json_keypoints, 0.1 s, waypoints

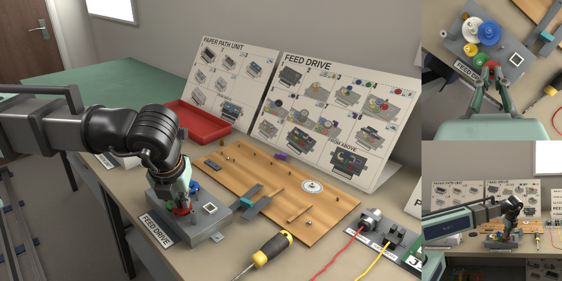R 454 -410 79, 28 23 -93, 64 -77 0, 11. Base. Camera 203 -847 512, 54 68 -50, 77 -63 -4
{"arm": {"points": [420.4, -437.9, 190.7, 444.1, -398.4, 78.8, 463.9, -421.9, 78.9]}, "base": [0.0, 0.0, 0.000]}

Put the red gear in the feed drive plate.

{"arm": {"points": [420.7, -437.9, 187.8, 445.3, -399.8, 75.9, 462.7, -420.4, 75.9]}, "base": [0.3, 0.3, 0.000]}
